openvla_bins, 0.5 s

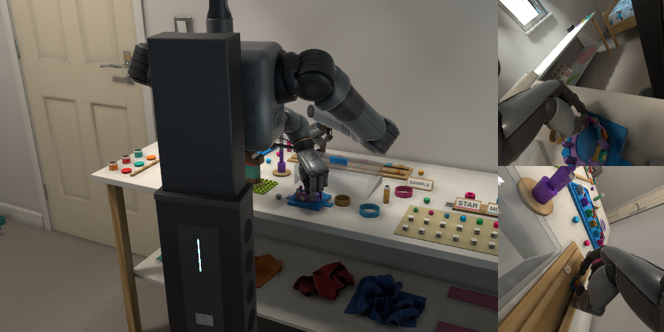R 236 -49 1954, 24 69 68, -90 -11 43, 9, tips 17 29 108, 26 64 109, 6 44 75, -13 40 66. L 188 88 1587, 9 95 30, -43 -24 87, 0, tips 17 -35 123, 24 -55 125, 6 -45 64, -14 -43 56. Base. Camera 725, -3 -93 -38

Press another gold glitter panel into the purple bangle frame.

129 131 131 128 128 128 23 128 128 128 128 128 128 128 128 128 128 128 128 128 128 128 128 128 128 0 128 128 128 128 128 128 128 128 128 128 128 128 128 128 128
